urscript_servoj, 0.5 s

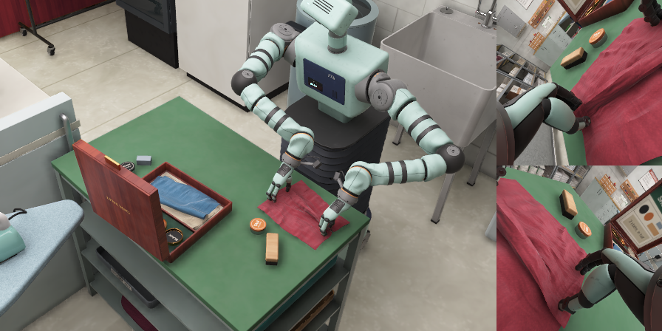R joints 104 9 -91 83 81 -96 135, 498 137 813, 1 0 -100, 100 -4 1, 57, tips 12 0 104, 18 69 105, 3 71 106. L joints 28 81 -27 119 65 -66 67, 502 342 812, 3 0 -100, -100 4 -3, 13, tips 13 -29 103, 17 -52 105, 4 -58 105. Torso joints 171. Base. Camera 1533 911 2100, -55 -49 -67, -69 72 4
servoj([1.8081, 0.1628, -1.5878, 1.4440, 1.4182, -1.6782, 2.3648]) # right
rq_move(76) # right
set_thumb([0.012, 0.000, 0.104]) # right
set_index([0.018, 0.069, 0.105]) # right
set_middle([0.003, 0.071, 0.106]) # right
servoj([0.4974, 1.4076, -0.4689, 2.0849, 1.1395, -1.1447, 1.1778]) # left
rq_move(214) # left
set_thumb([0.013, -0.029, 0.103]) # left
set_index([0.017, -0.052, 0.105]) # left
set_middle([0.004, -0.058, 0.105]) # left
set_torso([0.171])
set_base([0.000, 0.000, 0.0000])

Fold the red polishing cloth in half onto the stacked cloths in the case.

servoj([1.7915, 0.1725, -1.5317, 1.3793, 1.5176, -1.6430, 2.2348]) # right
rq_move(0) # right
set_thumb([0.013, -0.011, 0.103]) # right
set_index([0.018, 0.087, 0.105]) # right
set_middle([0.004, 0.102, 0.101]) # right
servoj([0.5211, 1.4055, -0.4798, 2.0681, 1.1819, -1.1607, 1.1616]) # left
rq_move(255) # left
set_thumb([0.014, -0.042, 0.099]) # left
set_index([0.017, -0.043, 0.102]) # left
set_middle([0.004, -0.050, 0.103]) # left
